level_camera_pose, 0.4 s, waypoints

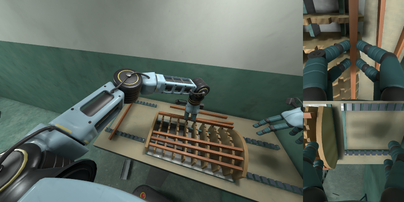R 523 394 206, 0 100 0, 96 0 -28, 112, tips 19 -66 131, 19 66 131, -19 66 131, -19 -66 131. L 220 491 357, 6 100 1, 29 -3 96, 5, tips 19 10 130, 19 -11 130, -19 -11 130, -19 11 130. Base. Camera 620, 0 70 71, 100 0 0
R631598301500600500596500472112t500500500i500500500m500500500r500500500 L555623339506600501529497596005t500500500i500500500m500500500r500500500 B500500500

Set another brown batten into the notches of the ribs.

Rr500500499 L554627338512598518527479594000t500480490i500532479m500532479r500469480
